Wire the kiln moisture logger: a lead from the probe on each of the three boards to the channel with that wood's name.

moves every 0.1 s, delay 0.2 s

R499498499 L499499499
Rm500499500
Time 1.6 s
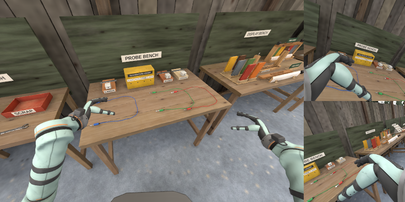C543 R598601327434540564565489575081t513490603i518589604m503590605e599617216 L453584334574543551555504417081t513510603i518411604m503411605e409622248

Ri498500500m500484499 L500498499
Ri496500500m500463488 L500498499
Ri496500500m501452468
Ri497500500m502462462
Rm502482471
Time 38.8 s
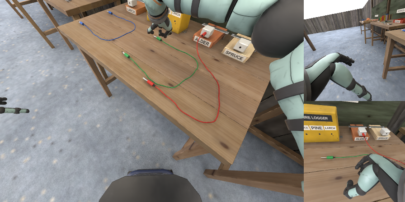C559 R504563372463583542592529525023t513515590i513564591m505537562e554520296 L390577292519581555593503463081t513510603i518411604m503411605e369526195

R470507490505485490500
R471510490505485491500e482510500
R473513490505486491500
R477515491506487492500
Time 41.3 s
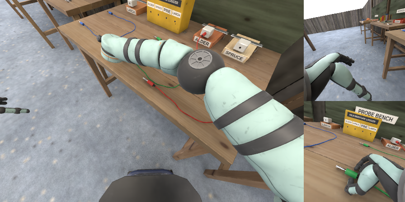C559 R470590372468586540573495568015t514520590i514558592m505537563e526540292 L391577293519581555593503463081t513510603i518411604m503411605e369526196

hold
Ri501495500
Rt500502500i500495500
Rt500502500i501495500
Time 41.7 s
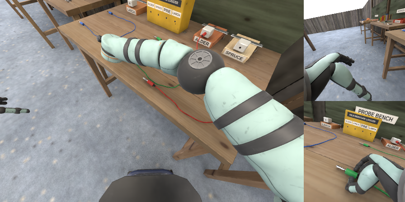C559 R470590371468586540573495568009t514524590i515554592m505537563e526541292 L391577293519581555593502463081t513510603i518411604m503411605e369526196

Rt500499500i501495500
Ri500499500
Rt500503498i500496497m500500499
Rt501508497i501494496m500500497
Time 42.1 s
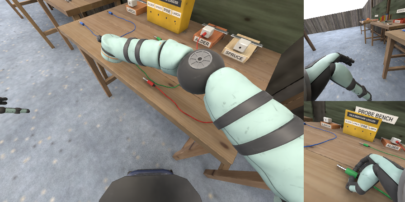C559 R470590371468586540573495568006t515524591i515550592m505537563e526540292 L391577293519581555593502463081t513510603i518411604m503411605e369526196

Rt501510496i502492495
R501497499t501505498i501495498m500500497
R501495499t500503499i500496499m500500497
R502491498i500496499
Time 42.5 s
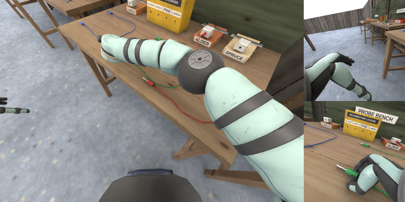C559 R470590371468586540573495568004t515526590i516549591m505537560e526541292 L391577293519581555593502463081t513510603i518411604m503411605e369526196

R502487498m500500497
R501482498
R502478498
R502478499m500500498
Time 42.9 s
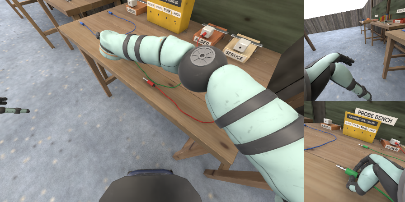C559 R470587371469586540573494568004t515526590i515549592m505537557e526539292 L391577293519581555593503463081t513510603i518411604m503411605e369526196

R501480499
R501488498
Rm500501498
hold
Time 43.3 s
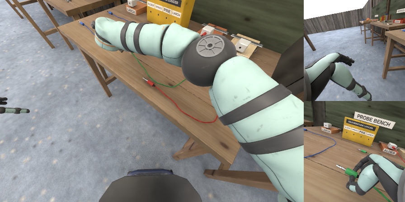C559 R470578372468586540573495568004t515526590i515549592m505537555e526534292 L391577293519581555593503463081t513510603i518411604m503411605e369526196

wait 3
R502498498
R503498498
hold
hold
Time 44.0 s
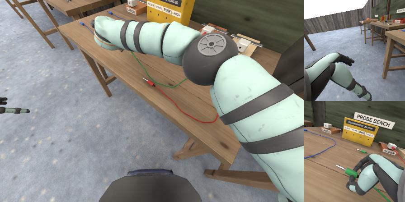C559 R471578371468586540573495568005t515526590i515549592m505538553e527533292 L391577293519581555593502463081t513510603i518411604m503411605e369526196

hold
R512490496499503501500
R523482494499507502500
R533479493498511503500t501504499i501495497
R540478491497514503500t501505498i501494496
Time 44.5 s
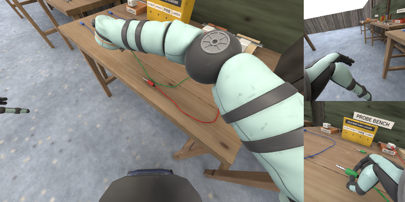C559 R473577371469586541574495567005t515526590i515549592m505538553e529531293 L391577293520581555593502463081t513510603i518411604m503411605e369526196

R544482490497516504500t501506498i502493496e529484505
R547487490497518504500t501507497i502492496
R550492490497518504500t501508497
R550496490497518504500t501509496i501491495
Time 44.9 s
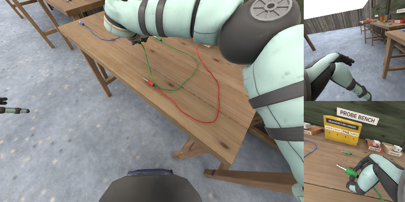C559 R488569368472586544586501551005t515526590i515549591m505538553e542522295 L391577293519581555593502463081t513510603i518411604m503411605e369526196

R550499489497518505500
R550501489497518505500t501510496i501490495
R550502490498518504500
R550502490499518504500
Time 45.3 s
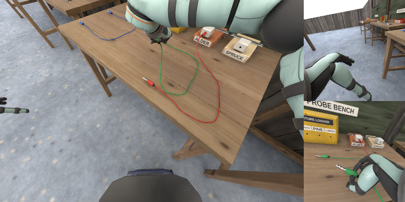C559 R507567364478586547595508530004t515526590i516548591m505538553e557516295 L390577292520581555593502463081t513510603i518411604m503411605e369526195

R550501489499518505500
R550501489499518505500e534504494
R550502490499518505500
R550502490500518505500
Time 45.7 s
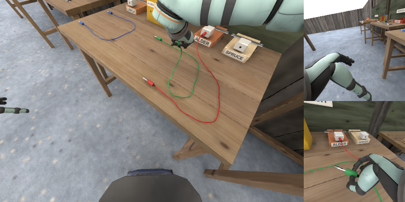C559 R529568360484585550599516504004t514526590i518548592m505538553e572514293 L390577292520581555593502463081t513510603i518411604m503411605e369526195

R550502489500518505500t503509497i499492495
R549501490500518505500t503510496i499491494
R549501490501518504500i500490494
R549502491502518504500t502507497i501493496m500500499
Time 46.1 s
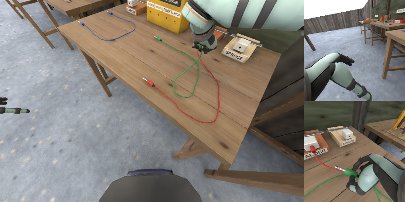C559 R550569356491584554594524477004t514526590i518548592m505538553e587516289 L390577293519581555593502463081t513510603i518411604m503411605e369526196

R549503494502517504500t501505498i500496498
R547505498502517504500i498495498
R542508505502516504500i499495497
R535510511502513503500
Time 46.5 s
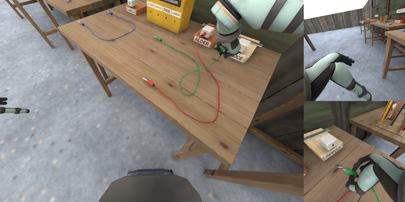C559 R575571353501582557581532451004t516526590i517548592m505538553e599517282 L390577293519581555593502463081t513510603i518411604m503411605e369526196

R526509514502508501500t500506498i501493496
R516507513501504500500t500507497
R508503507t501508497i502492496
Rt501509496i502491495
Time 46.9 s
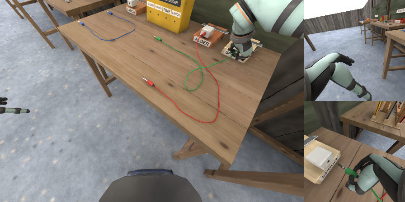C559 R590575356508581558569537438005t516526590i515549592m505538552e602522282 L390577293519581555593503463081t513510603i518411604m503411605e369526196

Rt500506498i501494497
Rt500504499i500495498
R500499499
hold
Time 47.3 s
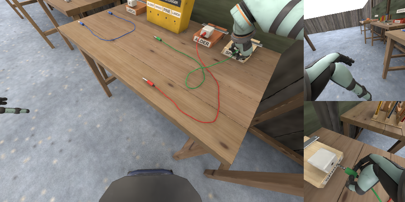C559 R593577359510581558568537436004t516526590i516548592m505538552e602523283 L390577293519581555593503463081t513510603i518411604m503411605e369526196

R499499500i501495497
R499499500
hold
hold
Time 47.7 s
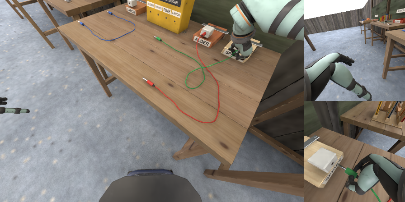C559 R593577359510581558568537437005t516526591i515549592m505538552e602523283 L390577293519581555593503463081t513510603i518411604m503411605e369526196

hold
R501498499500496501500
R502498500500493501500
R504498501499495501500
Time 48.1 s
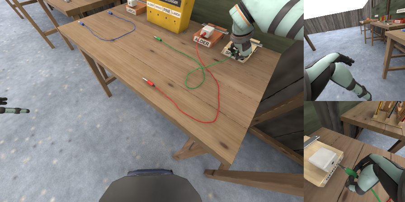C559 R592577359510581558568537437005t516526591i515548592m505538552e601523283 L390577293519581555593503463081t513510603i518411604m503411605e369526196

R505498502
R504498503
R504499503
R505499503
